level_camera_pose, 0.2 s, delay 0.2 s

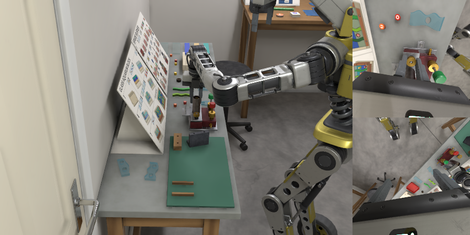R 348 526 1572, 0 100 0, -62 0 -78, 110. L 91 815 1468, 0 100 0, 99 0 -15, 23. Camera 889, 1 52 85, 100 -1 0
R587631643500600500438500422110 L523704617500600500599500485023

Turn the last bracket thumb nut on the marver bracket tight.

L523704617500600500566500425000
